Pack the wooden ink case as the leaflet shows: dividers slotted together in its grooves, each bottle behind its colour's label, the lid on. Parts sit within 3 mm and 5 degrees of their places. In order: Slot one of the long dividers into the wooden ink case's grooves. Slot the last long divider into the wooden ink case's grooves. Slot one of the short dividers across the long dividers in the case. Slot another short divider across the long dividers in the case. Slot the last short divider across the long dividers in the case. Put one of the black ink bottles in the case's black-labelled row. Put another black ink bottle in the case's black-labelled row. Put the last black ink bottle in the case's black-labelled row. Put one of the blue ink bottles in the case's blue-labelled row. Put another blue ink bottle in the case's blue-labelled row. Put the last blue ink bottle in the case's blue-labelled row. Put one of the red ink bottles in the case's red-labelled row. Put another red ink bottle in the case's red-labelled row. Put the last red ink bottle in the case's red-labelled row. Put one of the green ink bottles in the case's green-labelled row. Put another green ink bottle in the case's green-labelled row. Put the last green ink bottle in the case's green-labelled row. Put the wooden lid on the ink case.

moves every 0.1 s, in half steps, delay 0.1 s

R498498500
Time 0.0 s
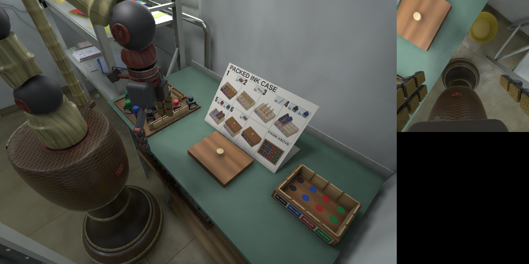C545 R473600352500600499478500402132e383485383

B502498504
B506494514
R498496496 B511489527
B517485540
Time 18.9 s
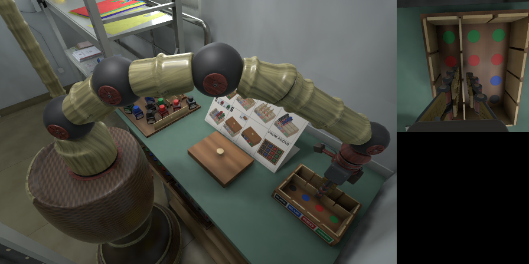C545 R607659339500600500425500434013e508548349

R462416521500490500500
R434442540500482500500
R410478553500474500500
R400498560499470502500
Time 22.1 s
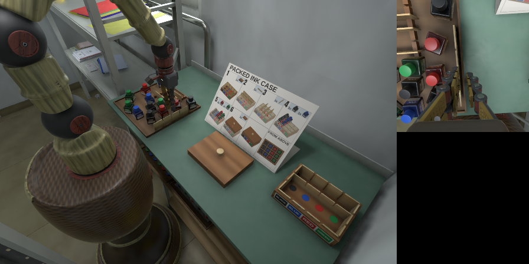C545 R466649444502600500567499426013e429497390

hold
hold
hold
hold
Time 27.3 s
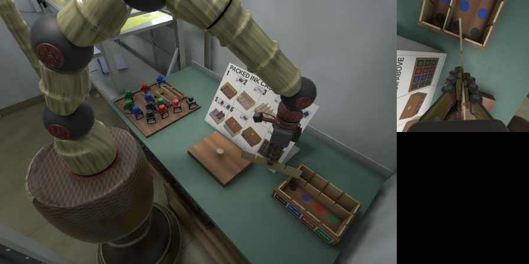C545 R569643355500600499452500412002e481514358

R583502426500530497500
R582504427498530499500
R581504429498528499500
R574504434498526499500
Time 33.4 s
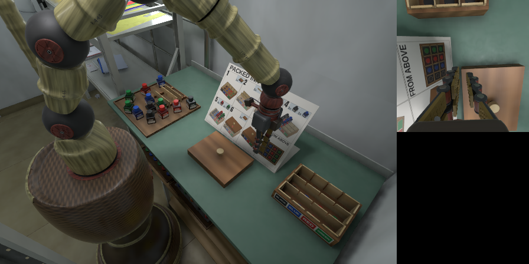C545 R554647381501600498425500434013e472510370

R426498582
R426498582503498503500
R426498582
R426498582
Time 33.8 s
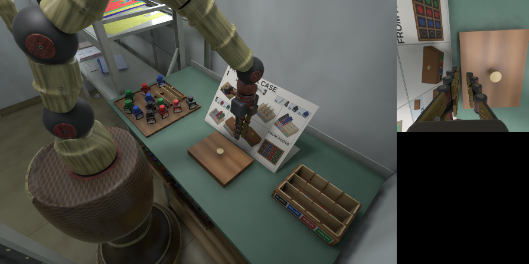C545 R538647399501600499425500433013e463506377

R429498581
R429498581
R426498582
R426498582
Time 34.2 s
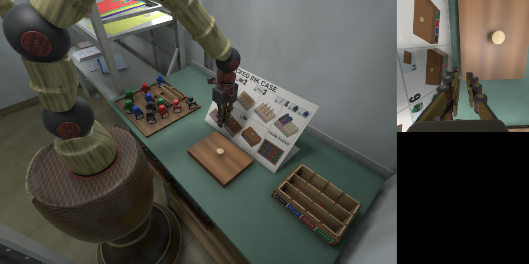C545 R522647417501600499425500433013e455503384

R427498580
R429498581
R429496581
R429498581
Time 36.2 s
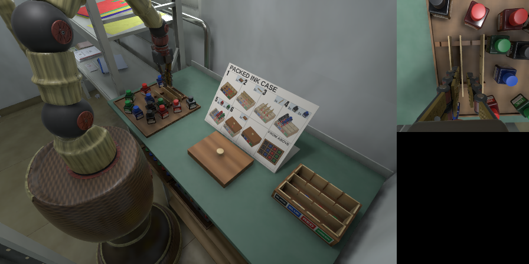C545 R456648493501600500426501433013e429508418

hold
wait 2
R500496497
R502496494
hold
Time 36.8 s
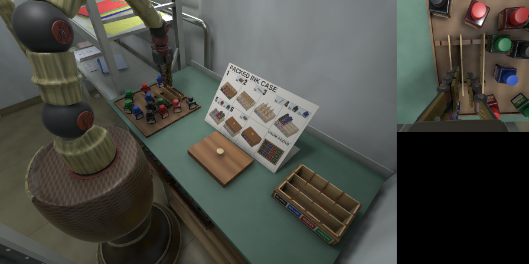C545 R457648493501600500426501433013e430508418

hold
hold
R500518497
R503538497
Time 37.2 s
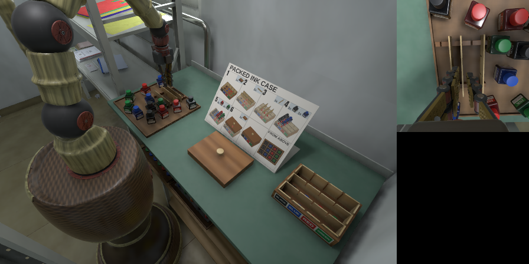C545 R457650493501600501426501433013e430509419

R503552497
R501548498
R498542496
R498528496501500498487
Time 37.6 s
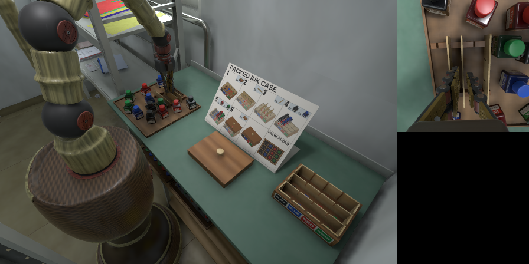C545 R458661493500600500426500433013e432514424

R500512497
R500504497
hold
hold
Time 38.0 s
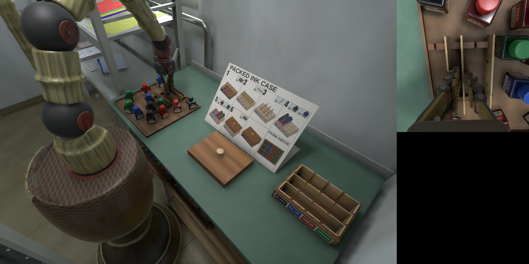C545 R458663493501600501426501433007e433516425

hold
hold
hold
hold
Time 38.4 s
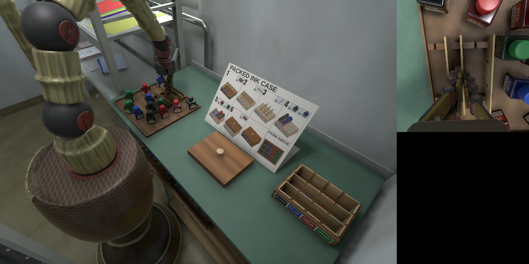C545 R458663493501600500426501433002e433516425

R498474496
R498446496
R500414497
R501398493
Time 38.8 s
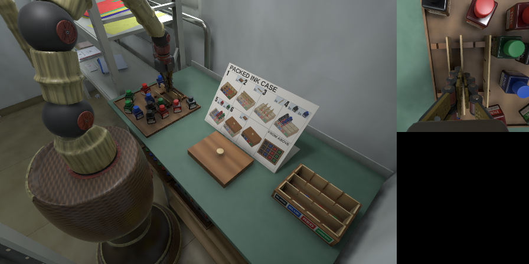C545 R458654492501600501426502433002e431510420

R513400472499494502500
R524418445499488502500
R540452419499482502500
R547484401497476500500
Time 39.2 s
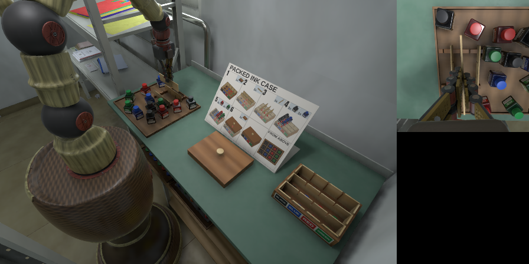C545 R463637482501600501432502427002e429501406

R550502394497474500500
R550504394498474499500
R550502394498476499500
R551502392498476499500
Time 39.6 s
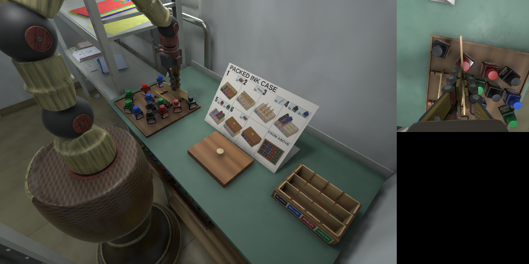C545 R474638460500600501446501416002e431497394

R551502392498474499500
R552502395498474499500
R552502395497476497500
R551504392497476497500
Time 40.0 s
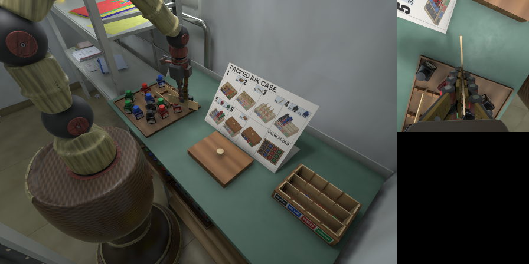C545 R485639438500600501463501407002e433495384

R551504392498474499500
R553502393498474499500
R556502396497474497500
R559504399497474497500
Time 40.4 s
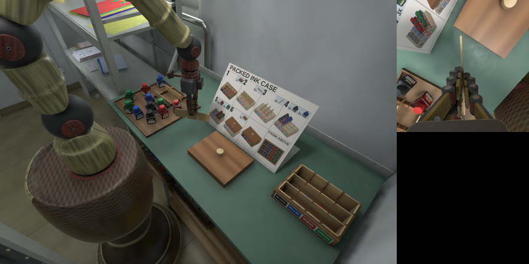C545 R497640416500600502481502402002e435494377

R562504401497474497500
R565502404498474499500
R570502405498474499500
R573504407497474497500
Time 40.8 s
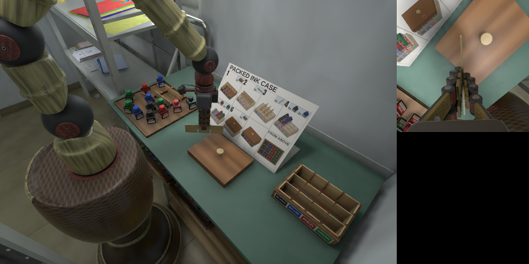C545 R510641396500600502500502400002e442496371

R577504411497472497500
R580502413497472497500
R585502417498472499500
R589502422498472499500
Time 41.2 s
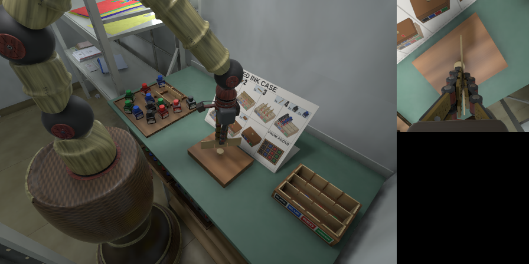C545 R528642378500600501520501402002e453499366

R592504425497474497500
R594504429497476497500
R597504434498476499500
R599502438498476499500
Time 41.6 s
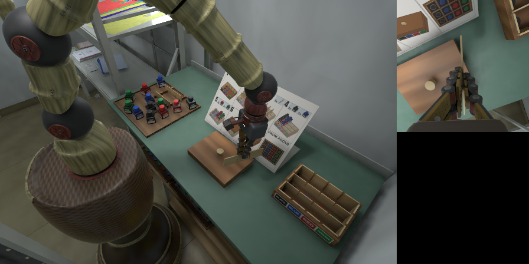C545 R548643364499600501537501407002e467506361

R602502444498476496500
R604502448498478496500
R605502453500478497500
R605502456500478497500
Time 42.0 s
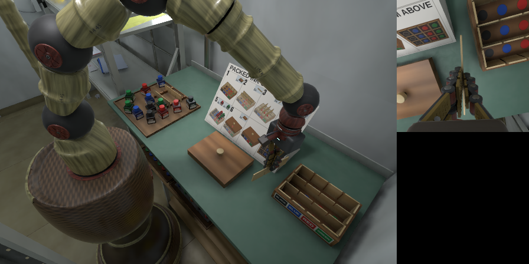C545 R570644352499600500552501415002e482516356

R605502462500478497500
R599500467500478497500
R574500478498484496500
R546498488498492496500
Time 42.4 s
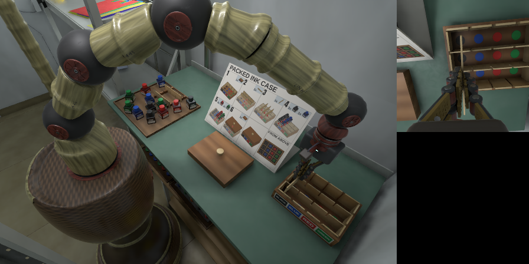C545 R590646345499600500564501423002e495529352

R521496496500496497500
R507494498
R501496498498498499500
hold
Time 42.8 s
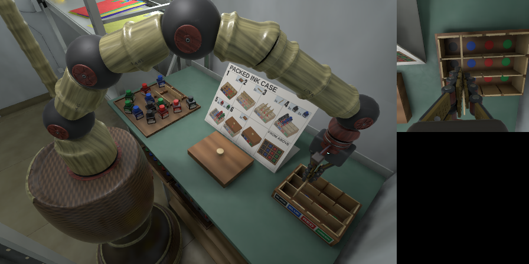C545 R594645344501600500566500425002e497531352

hold
hold
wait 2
R495496503
hold
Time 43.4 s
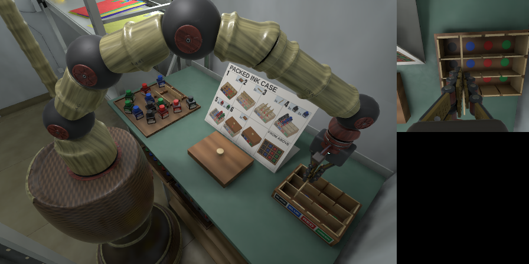C545 R594645344501600500566499425002e497531352

R496496505
hold
hold
hold
R496506499508500493500
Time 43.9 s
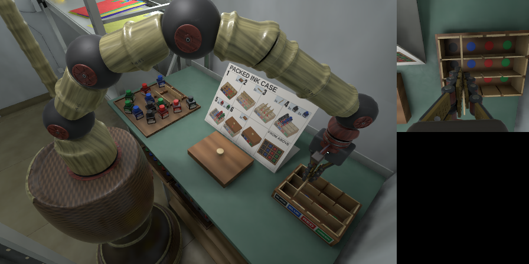C545 R594645345501600499566499425002e497531352

R496516499512502489500
R494524498510502490500
R496526499504500495500
R494520501
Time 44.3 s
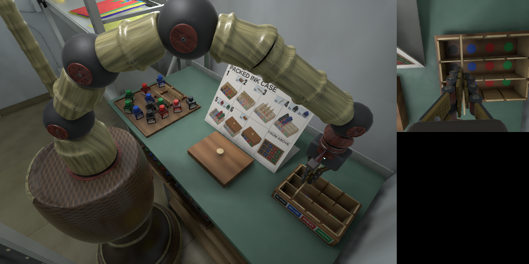C545 R593650344506600506566500425002e496531350

R494512501
R496508499497500503500
R497514500495500506500
R500522503492500507500
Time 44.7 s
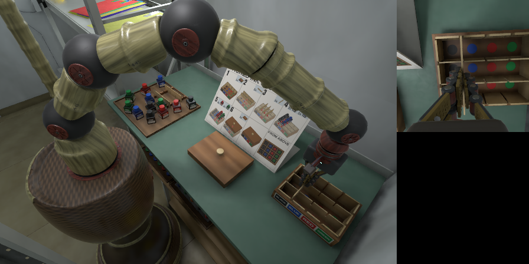C545 R593653344505600505566500425002e498533350

R501528506492500507500
R499530504
R499528502499500502500
R496520499
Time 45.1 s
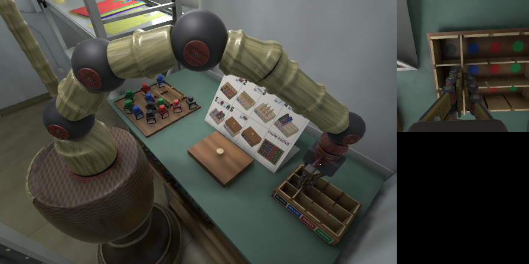C545 R594660345500600501566500425002e502539351

R497512500
R497504500
hold
hold
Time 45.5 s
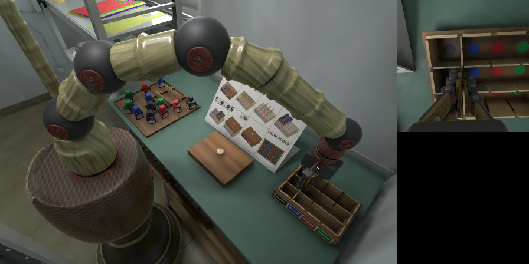C545 R594663345500600501566500425002e502540351

R497498500500500500510
R497498500500500500507
hold
hold
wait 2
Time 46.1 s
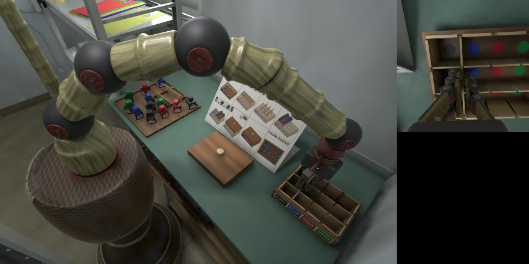C545 R594663345500600501566500425013e502540351

R496480502
R496454502
R489428507500498500500
R476412517500494500500
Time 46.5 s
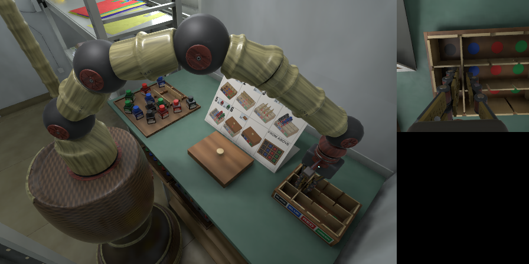C545 R594658345500600501566500425013e499535352

R452426533500488500500
R424460552500480500500
R406492565499476502500
R403500568499476502500
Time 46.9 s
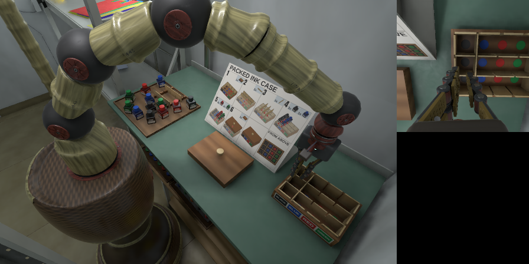C545 R582646353501600501574500433013e488522357

R406498568500476500500
R408498569502476501500
R408498575502478501500
R413498579500480503500
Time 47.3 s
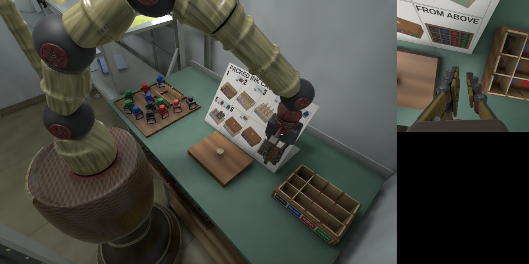C545 R562647368501600500585499447013e476512364

R416498581500482503500
R419498584502484501500
R422498586502486501500
R424498588502488501500
